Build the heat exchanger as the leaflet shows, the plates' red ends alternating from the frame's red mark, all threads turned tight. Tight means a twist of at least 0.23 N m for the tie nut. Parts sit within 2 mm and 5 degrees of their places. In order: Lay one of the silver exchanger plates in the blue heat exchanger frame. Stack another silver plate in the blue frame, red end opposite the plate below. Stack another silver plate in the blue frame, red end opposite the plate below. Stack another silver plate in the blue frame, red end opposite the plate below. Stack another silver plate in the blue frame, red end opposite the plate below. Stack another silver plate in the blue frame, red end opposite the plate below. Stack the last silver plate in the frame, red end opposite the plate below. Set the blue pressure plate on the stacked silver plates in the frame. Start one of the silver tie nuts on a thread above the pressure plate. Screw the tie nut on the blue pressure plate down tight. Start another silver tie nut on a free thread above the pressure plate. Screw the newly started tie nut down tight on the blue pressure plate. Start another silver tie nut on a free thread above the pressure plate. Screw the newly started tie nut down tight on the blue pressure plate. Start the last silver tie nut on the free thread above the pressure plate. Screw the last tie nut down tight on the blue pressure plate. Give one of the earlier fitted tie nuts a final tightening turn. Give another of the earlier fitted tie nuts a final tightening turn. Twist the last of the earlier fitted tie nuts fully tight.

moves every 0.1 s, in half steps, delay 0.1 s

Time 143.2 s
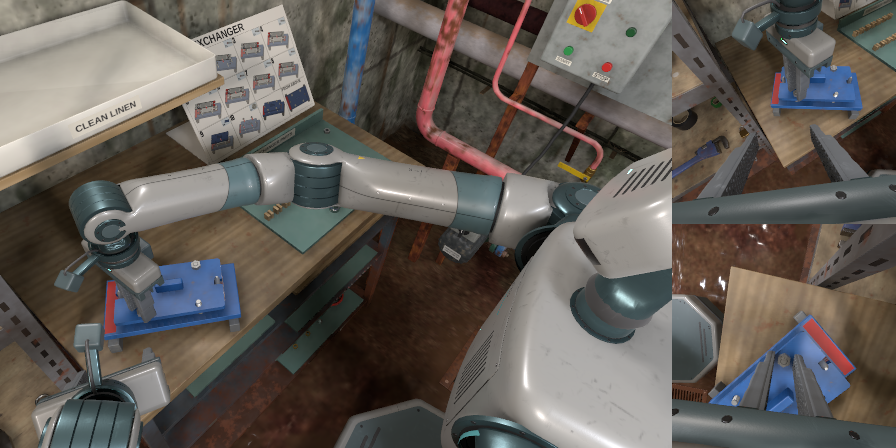C548 R433690359500600499419500558027e508634399 L440662321472577558590500544076e467634201

R508468504500480500500
R518452514500466500500
R537448535500452500500
R563456563500444500500
R588470589500440500500e549488624
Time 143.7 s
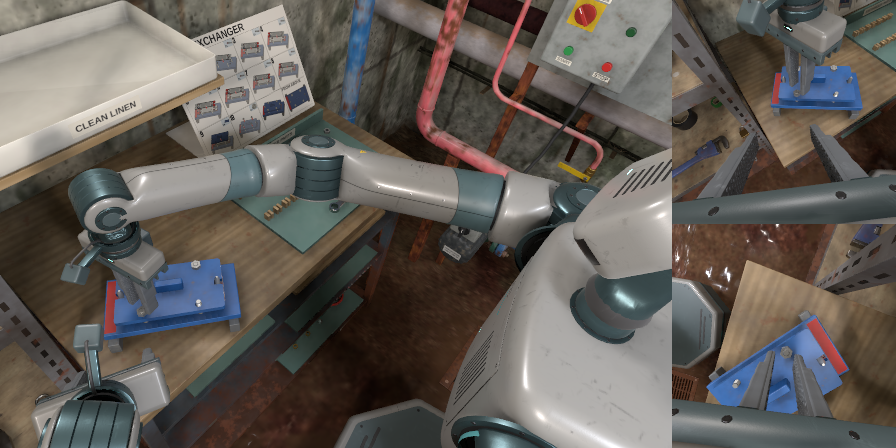C548 R436683362500600500408500540027e510630406 L440662321472577558590500544076e467634201

R608484609500438500500e571486649
R621492619500436500500e587478657
R629498623500436497500e597472650
R630498625500436497500e607484640
R630500625499436496500e613494628
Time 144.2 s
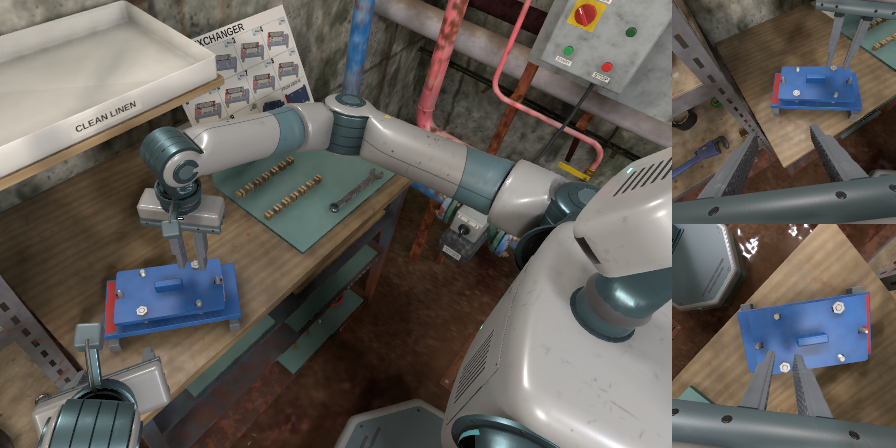C548 R458680384498600500400498496027e528626438 L440662321472577558590500544076e467634201

R630500625498436497500e620506617
R629500626499436498500e629508610
R629502626500436497500e634508599
R627502624500436497500e639504590
R627502624500436497500
